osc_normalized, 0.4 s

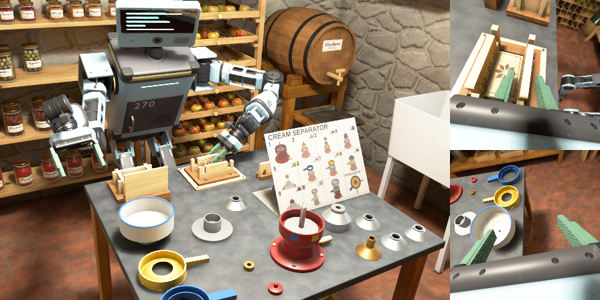R 705 -453 249, 75 12 -65, 15 -99 0, 110. L 477 103 59, -1 -80 -60, -100 1 0, 37. Base. Camera 1888 -671 892, -77 45 -44, 49 87 5

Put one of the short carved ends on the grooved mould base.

[0.000, 0.000, 0.000, 0.000, 0.000, 0.000, -1.00, 0.000, 0.000, 0.079, 0.000, 0.000, 0.000, 0.27, 0.000, 0.000, 0.000]
